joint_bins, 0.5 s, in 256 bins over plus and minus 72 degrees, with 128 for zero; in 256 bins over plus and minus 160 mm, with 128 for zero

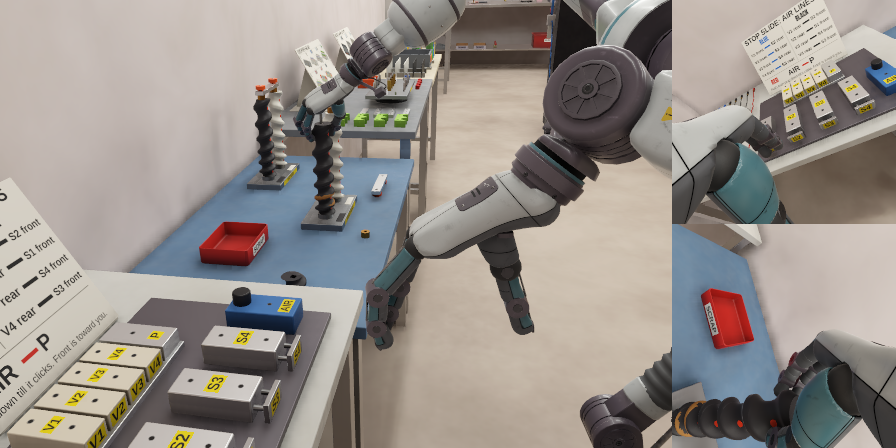R joints 6 122 -9 101 62 -18 26, 711 -672 271, 14 -48 -87, 95 30 -1, 38, tips 22 27 153, 34 84 154, 9 87 155. L joints 76 87 -38 139 66 -75 54, 543 345 329, 0 0 -100, -100 0 0, 119, tips 22 14 152, 30 -130 154, 6 -130 154. Torso joints 421. Base. Camera 649 850 664, 2 -92 -40, -100 0 -4

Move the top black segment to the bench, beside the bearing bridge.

133 139 121 128 144 134 121 50 127 125 128 128 128 128 128 128 128 128 129 128 128 128 129 128 255 128 128 128 128 128 128 128 128 128 128 128 128 128
